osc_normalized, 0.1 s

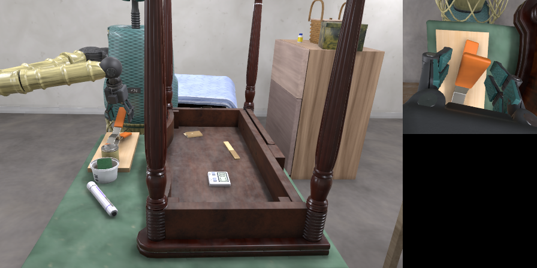R 395 -35 999, -28 8 -96, 24 97 1, 73. Camera 1775 209 1457, -93 7 -36, 6 100 4

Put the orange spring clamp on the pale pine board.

[0.013, -0.005, 0.077, 0.000, 0.000, 0.000, -0.30]
